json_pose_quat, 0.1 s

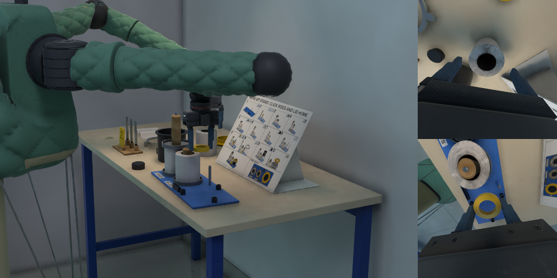R 569 -203 156, 0 0 -100, 95 -32 0, 56. L 871 139 127, 0 0 -100, 44 -90 0, 108. Base. Camera -720 -1828 697, 61 75 -24, 78 -63 0
{"right": {"position": [0.569, -0.203, 0.156], "rotation": [0.000, 0.813, 0.583, -0.002], "gripper": 0.056}, "left": {"position": [0.871, 0.139, 0.127], "rotation": [0.000, 0.974, 0.227, -0.001], "gripper": 0.108}, "base": [0.000, 0.000, 0.000]}

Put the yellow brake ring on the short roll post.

{"right": {"position": [0.571, -0.158, 0.174], "gripper": 0.047}, "left": {"position": [0.871, 0.139, 0.128]}}
